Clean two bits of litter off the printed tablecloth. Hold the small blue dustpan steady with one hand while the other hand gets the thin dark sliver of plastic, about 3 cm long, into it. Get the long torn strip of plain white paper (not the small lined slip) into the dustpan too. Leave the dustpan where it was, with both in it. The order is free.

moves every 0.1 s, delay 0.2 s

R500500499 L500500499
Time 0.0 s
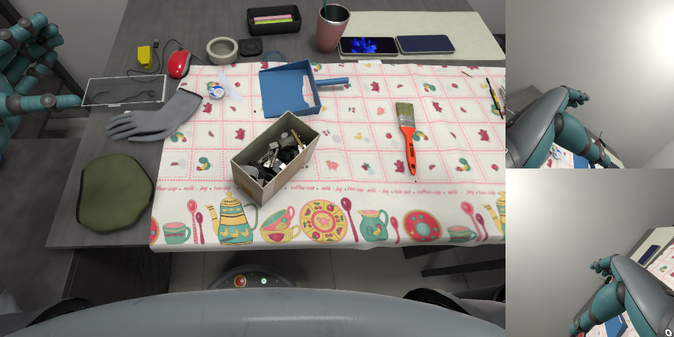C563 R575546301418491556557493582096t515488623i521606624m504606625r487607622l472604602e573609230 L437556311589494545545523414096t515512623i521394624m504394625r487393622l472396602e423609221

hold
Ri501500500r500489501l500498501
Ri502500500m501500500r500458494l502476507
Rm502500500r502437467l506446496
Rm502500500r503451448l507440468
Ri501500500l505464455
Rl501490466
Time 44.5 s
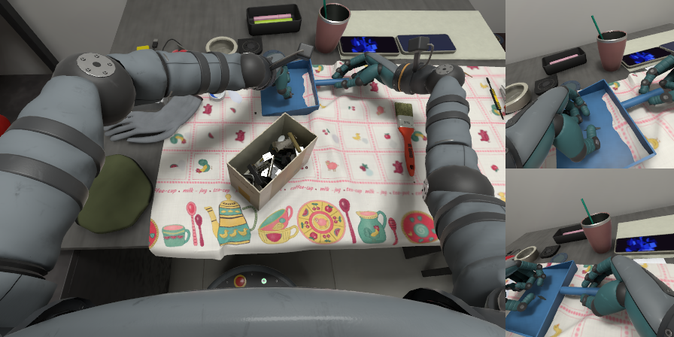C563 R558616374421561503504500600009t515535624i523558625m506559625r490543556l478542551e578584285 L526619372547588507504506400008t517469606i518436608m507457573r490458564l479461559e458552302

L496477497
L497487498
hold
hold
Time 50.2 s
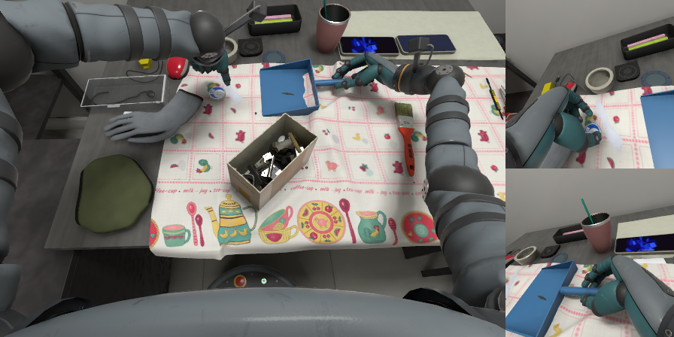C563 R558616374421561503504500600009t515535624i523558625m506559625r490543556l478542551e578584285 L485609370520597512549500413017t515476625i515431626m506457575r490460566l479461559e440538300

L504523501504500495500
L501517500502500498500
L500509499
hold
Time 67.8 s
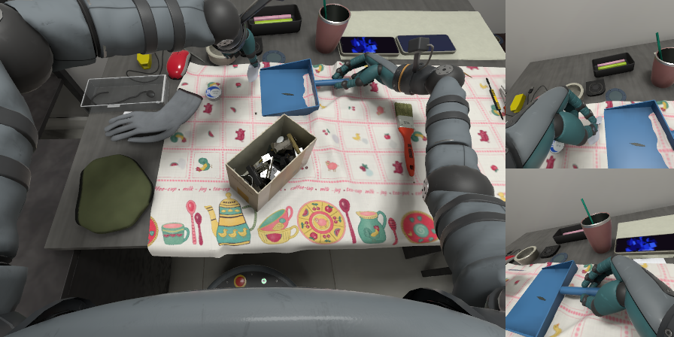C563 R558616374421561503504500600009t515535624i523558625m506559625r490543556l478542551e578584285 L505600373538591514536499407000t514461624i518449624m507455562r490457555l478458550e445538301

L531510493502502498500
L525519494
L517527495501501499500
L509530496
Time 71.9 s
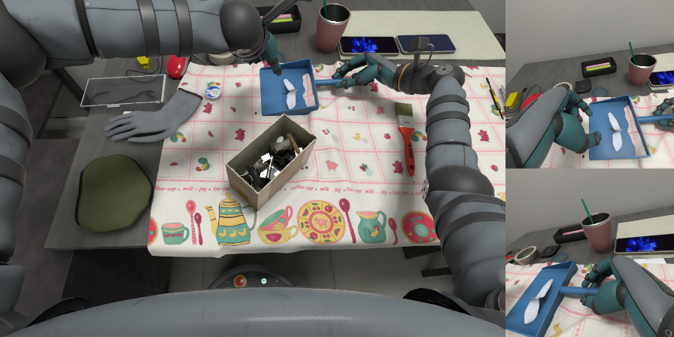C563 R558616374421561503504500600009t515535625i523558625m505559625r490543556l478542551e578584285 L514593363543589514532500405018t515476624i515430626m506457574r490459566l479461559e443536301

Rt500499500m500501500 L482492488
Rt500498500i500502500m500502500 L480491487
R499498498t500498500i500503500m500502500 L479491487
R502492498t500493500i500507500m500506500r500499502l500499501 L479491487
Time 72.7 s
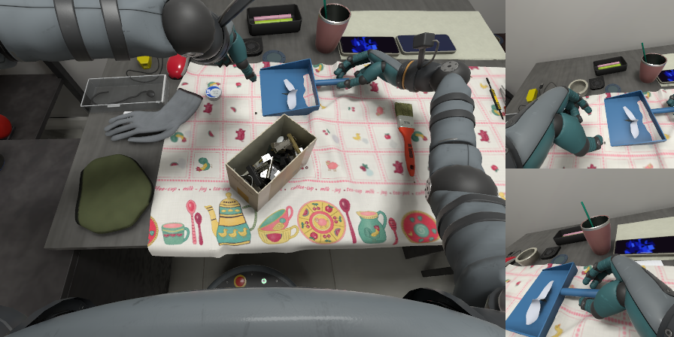C563 R560613374421561503504500600026t515526625i524567625m505568625r490542558l478541552e580584285 L499587353543589515532500405028t515483624i515423626m506457574r490459566l479461559e426532294

R516465482m500502500r500499505l500500503 L490496493
R515469476r500500502l500500502 L494497496
R512473475r500500502 L498499498
R509478479
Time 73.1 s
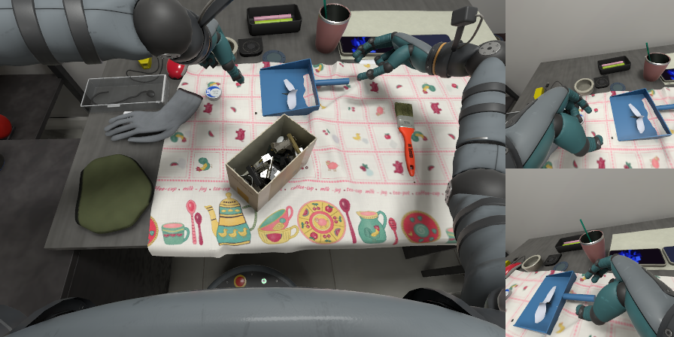C563 R567599370421562503504500600049t515515625i524579625m506580626r490540564l478540557e586582281 L494584350543589514532500405028t515483624i515423626m506457574r490459566l479461559e421531290

R506484484l501500501
R502492491
R500497496
hold
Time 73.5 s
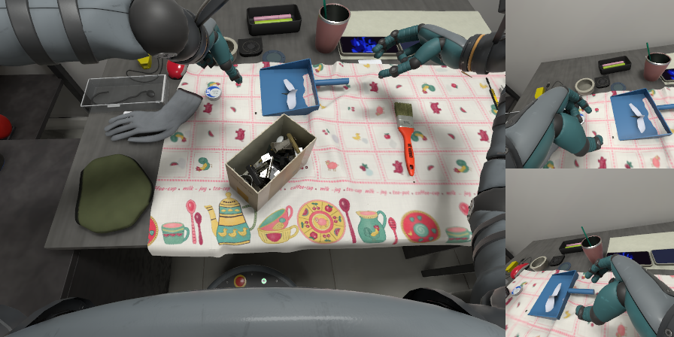C563 R572590361421562503504500600050t515514625i524579625m506580626r490540566l479539559e592583275 L494584350543589514532500405028t515483624i515423626m506457574r490459566l479461559e420531290

hold
hold
hold
hold
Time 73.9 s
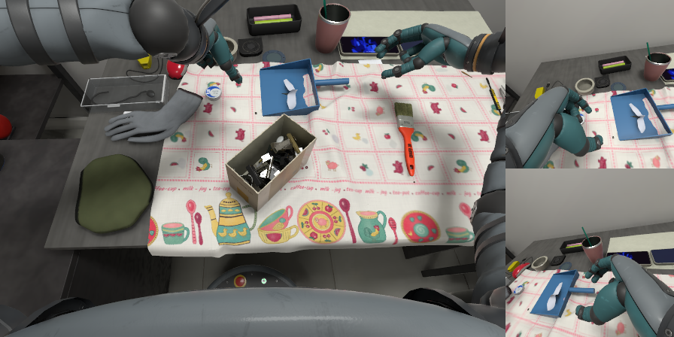C563 R572589360421561503504500600050t515514625i524579625m506580626r490540566l479539559e592583274 L494584350543589514532500405028t515483624i515423626m506457574r490459566l479461559e420531290

hold
hold
hold
hold
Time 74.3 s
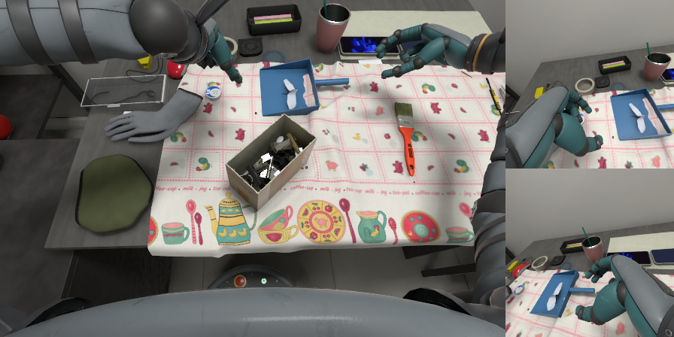C563 R572589360421561503504500600050t515514625i524579625m506580626r490540566l479539559e592583275 L494584350543589514532500405028t515483624i515423626m506457574r490459566l479461559e420531290

done
